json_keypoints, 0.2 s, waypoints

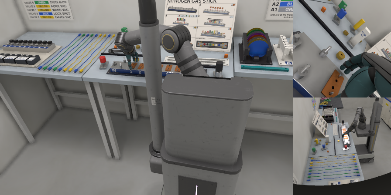R 398 413 897, 2 0 -100, 100 0 2, 68, tips 13 -2 104, 18 78 105, 3 79 105. Base. Camera -615 -11 1509, 74 27 -62, 27 -96 -9
{"arm": {"points": [395.1, 413.2, 1017.4, 353.8, 412.8, 896.4, 442.0, 413.0, 898.5], "thumb": [12.5, -2.3, 104.4], "index": [18.0, 78.1, 105.4], "middle": [3.2, 78.9, 105.5]}, "base": [0.0, 0.0, 0.000]}

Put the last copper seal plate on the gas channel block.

{"arm": {"points": [395.1, 413.3, 1074.8, 355.0, 413.5, 953.7, 441.7, 412.9, 956.0], "thumb": [12.5, -0.3, 104.4], "index": [17.9, 78.3, 105.4], "middle": [3.2, 78.5, 105.5]}, "base": [0.2, -0.8, 0.001]}
